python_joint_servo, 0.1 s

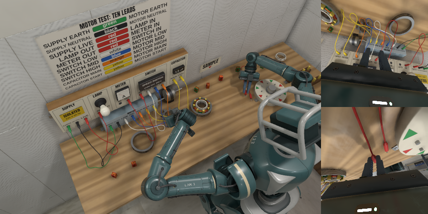R joints 81 45 -91 60 116 -102 -126, 478 -298 47, -46 35 -82, -61 -79 0, 11. L joints 131 71 -109 131 82 -79 59, 434 272 247, 58 0 -82, 1 100 1, 26. Torso joints 365. Base. Camera -107 622 1288, 49 -27 -83, -49 -87 -1
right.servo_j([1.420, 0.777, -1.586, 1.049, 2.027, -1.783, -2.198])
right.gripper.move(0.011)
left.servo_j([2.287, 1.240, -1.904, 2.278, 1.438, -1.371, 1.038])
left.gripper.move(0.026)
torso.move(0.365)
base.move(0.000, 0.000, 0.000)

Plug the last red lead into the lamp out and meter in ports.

right.servo_j([1.485, 0.809, -1.534, 1.067, 2.070, -1.853, -2.075])
right.gripper.move(0.000)
